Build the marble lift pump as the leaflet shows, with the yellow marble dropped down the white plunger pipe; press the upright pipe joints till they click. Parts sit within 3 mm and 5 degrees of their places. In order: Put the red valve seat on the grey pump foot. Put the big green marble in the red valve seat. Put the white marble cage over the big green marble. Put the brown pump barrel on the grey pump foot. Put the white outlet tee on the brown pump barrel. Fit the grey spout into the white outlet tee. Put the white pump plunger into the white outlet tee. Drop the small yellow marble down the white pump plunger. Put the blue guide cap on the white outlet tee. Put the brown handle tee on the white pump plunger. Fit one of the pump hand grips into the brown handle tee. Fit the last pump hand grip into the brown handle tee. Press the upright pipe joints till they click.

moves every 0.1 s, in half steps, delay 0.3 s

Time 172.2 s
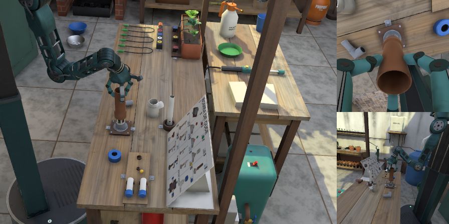C541 R463767580499600499429499430042t500472650i526515651m474515651e397740587

R500532500i454477462m547476463
R500526500i454477462m547476463
R500526500i453477462m547476462
R500524500i453477462m547476463
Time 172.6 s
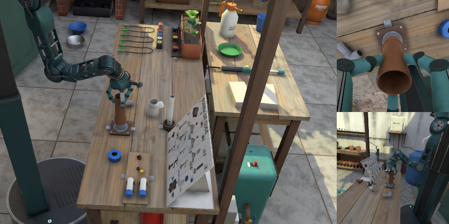C541 R463776580499600498429498430042t500472650i526515651m474515651e393741588

R498528499i453477462m546476463
R500526500i453477462m547476463
R498530499i453477462m546476464
R498532499t500536479i455474464m544474466
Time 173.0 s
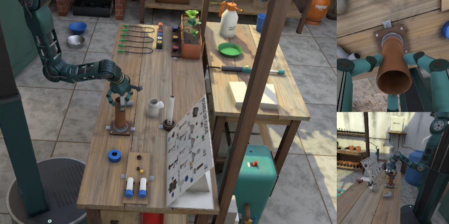C541 R463781580499600498429498430042t500472650i526515651m474515651e391741589

R500526500
hold
R500526500
hold
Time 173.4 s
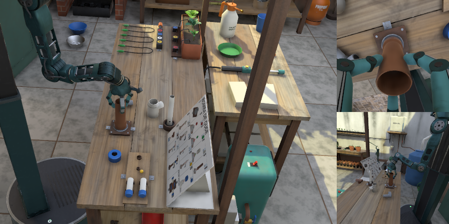C541 R463783580500600498429499430042t500472650i526515651m474515650e391741589

hold
R500520500
R500516500t500528485i464479476m536479477
R500510500t500510496i486492495m514492495
R500506500t500499500i500500501m500500501
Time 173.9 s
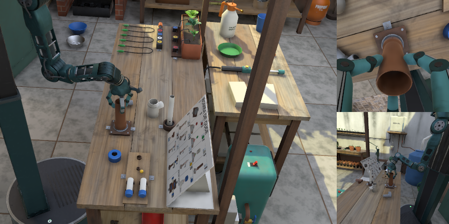C541 R463783580500600498429499430042t500473650i526515651m474515650e391741589

R500502500t500499500
R500500500t500499500i501500500m499500500
Rt500499500i501501499m499500499
Rt500497500i503501499m498501499
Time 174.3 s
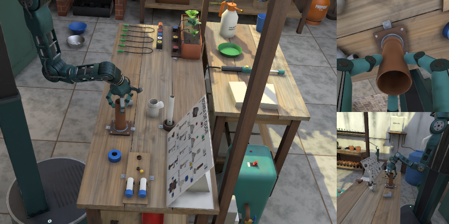C541 R463783580499600498429498430046t500470650i527516652m472516651e391741589

Rt500497500m498501500
hold
Rt500497501i502501501
Rt500497501i502501501m498501501
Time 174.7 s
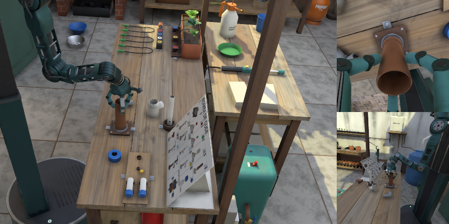C541 R463783580499600498429498430050t500468651i529517651m470517651e391741589

R500496500t500496501i502501501
R500476500t500497501i502501500m498501501
R503454503499498497500t500497501i503502501m497501501
R508440507499492491500
R515438517497482481500t500498500i502501500
R527446530493466465500t500499500
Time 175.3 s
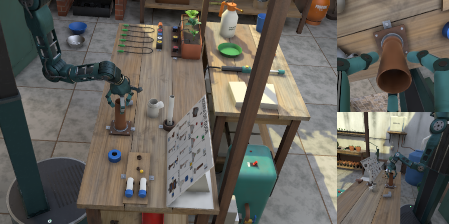C541 R463781580499600498429498430058t500463652i532518652m468519652e391741589

R542458545489452452500
R558476555487444445500
R572496563485442447500
R584526566484442464500
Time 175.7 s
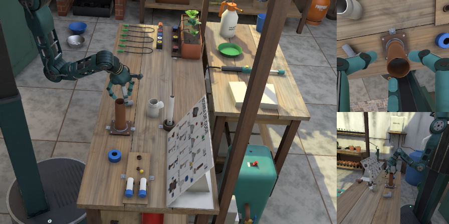C541 R467768583514599496439506421063t500460652i534520652m466520653e392741589

R593548563486446486500
R591560553488456513500
R581562545490466535500
R565556537491474544500
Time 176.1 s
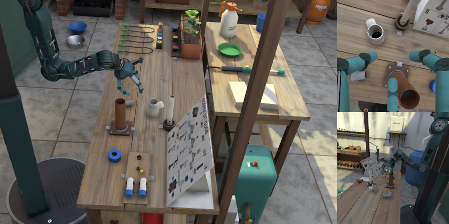C541 R482767596548588499479510403063t500460652i535520652m466520653e390741590

R545546527493482545500
R529540520494490543500
R516536515493494538500
R504530510495496528500
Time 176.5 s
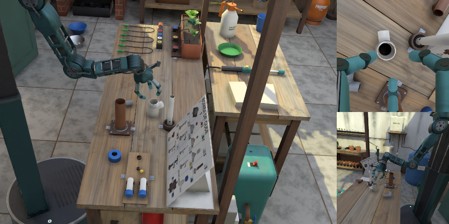C541 R499780606530595503505502400063t500460652i535520652m466520653e417734590

R499520504497498518500
R497510501
hold
hold
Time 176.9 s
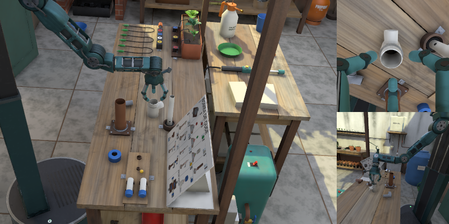C541 R502787609504600500511500401063t500460652i535520652m466520653e436722592

hold
hold
R500516500
R501530498
